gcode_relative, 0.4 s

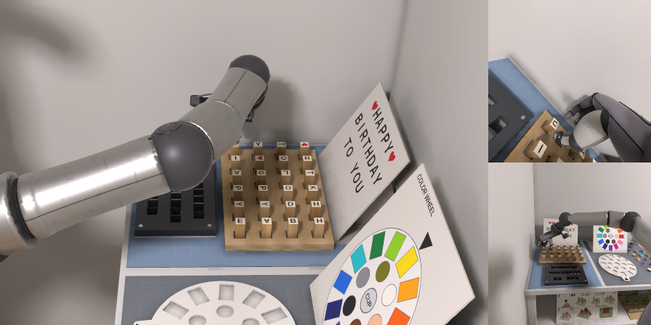R 613 -49 80, 0 0 -100, 63 77 0, 14, tips 13 20 104, 13 58 105, 5 36 63, -8 34 56. Base. Camera -194 -986 927, 53 60 -60, 77 -64 4

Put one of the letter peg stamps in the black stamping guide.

G91 G1 X2.4 Y3.7 Z-4.5 A-0.6 B0.1 C1.0 S14.3
